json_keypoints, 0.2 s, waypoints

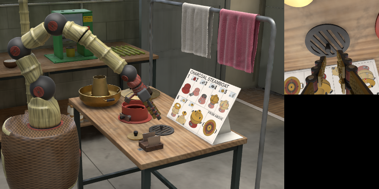R 585 -153 866, 54 3 -84, -3 100 1, 25. Base. Camera -22 -2004 1620, 26 91 -31, 96 -27 0
{"arm": {"points": [520.9, -156.6, 967.5, 586.0, -175.8, 866.1, 584.7, -131.1, 866.6]}, "base": [0.0, 0.0, 0.000]}

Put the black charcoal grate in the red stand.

{"arm": {"points": [521.8, -164.1, 956.2, 586.8, -190.8, 854.7, 585.1, -132.8, 854.9]}, "base": [0.1, -0.2, 0.000]}
